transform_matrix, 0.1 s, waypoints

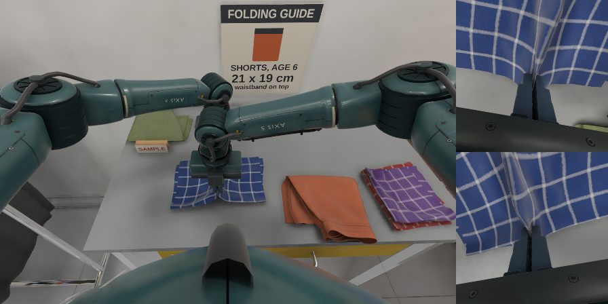R 418 25 836, 2 0 -100, -2 -100 0, 3. L 541 26 836, 1 -1 -100, 1 100 -1, 3. Base. Head 0 48. Camera 108 0 1316, 67 0 -74, 0 -100 0
right matrix: 1.000 -0.017 0.020 0.418 -0.017 -1.000 -0.005 0.025 0.020 0.005 -1.000 0.836; gripper: 0.003
left matrix: -1.000 0.007 0.010 0.541 0.006 1.000 -0.007 0.026 -0.010 -0.007 -1.000 0.836; gripper: 0.003
base: 0.000 0.000 0.000
head: -0.001 0.837

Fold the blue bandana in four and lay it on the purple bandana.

right matrix: 1.000 -0.021 0.013 0.419 -0.021 -1.000 -0.013 0.025 0.014 0.012 -1.000 0.851
left matrix: -1.000 0.005 0.009 0.542 0.005 1.000 -0.009 0.026 -0.009 -0.009 -1.000 0.851
base: -0.001 0.000 0.000
